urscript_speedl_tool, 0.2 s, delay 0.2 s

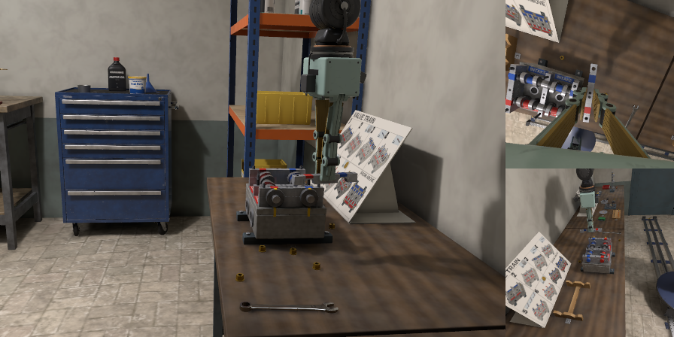R 169 232 994, 2 100 -1, 28 -1 -96, 15. Base. Camera 427, 1 23 97, 100 -3 0

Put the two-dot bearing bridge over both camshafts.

speedl(in_tool([-0.080, -0.219, -0.004, 0.00, 0.02, 0.23]), a=5)
rq_move(254)
set_base([0.000, 0.000, 0.00])
